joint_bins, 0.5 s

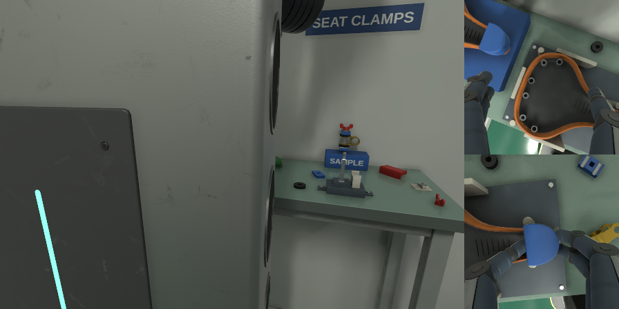R joints -48 18 58 15 -34 126, 486 187 77, 35 -6 -93, -11 -99 2, 36, tips 0 -27 144, 12 27 146, -12 26 146. L joints 31 1 90 43 -86 60, 518 383 145, 39 12 -91, 20 -98 -5, 126, tips 0 75 145, 12 -74 147, -12 -74 147. Torso joints 813. Base. Camera -285 -133 285, 94 21 -28, 22 -98 0

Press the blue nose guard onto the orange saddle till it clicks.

128 127 130 128 127 128 92 128 108 134 128 144 132 128 148 133 128 128 128 128 128 128 255 128 128 128 128 128 128 128 128 128 128 128 128 128
